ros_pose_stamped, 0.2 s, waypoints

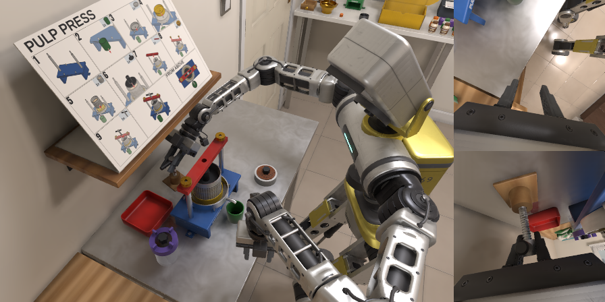R 630 -119 93, 54 58 -61, -73 68 0, 21. L 359 219 122, 0 -1 -100, -99 15 0, 45. Base. Camera 439 612 894, -1 -71 -71, -100 2 -1
right_pose: {position: {x: 0.6304, y: -0.1189, z: 0.0926}, orientation: {x: -0.356, y: 0.825, z: 0.176, w: 0.403}}
right_gripper: {position: 0.0211}
left_pose: {position: {x: 0.3591, y: 0.2193, z: 0.1220}, orientation: {x: 0.651, y: -0.759, z: 0.003, w: 0.002}}
left_gripper: {position: 0.0454}
base: {forward: 0.0000, left: 0.0000, turn_left: 0.000}

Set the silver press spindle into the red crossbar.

right_pose: {position: {x: 0.6193, y: -0.1247, z: 0.1296}, orientation: {x: -0.363, y: 0.823, z: 0.175, w: 0.399}}
right_gripper: {position: 0.0101}
left_pose: {position: {x: 0.3588, y: 0.2188, z: 0.1228}, orientation: {x: 0.651, y: -0.759, z: 0.003, w: 0.001}}
base: {forward: 0.0001, left: 0.0001, turn_left: 0.001}
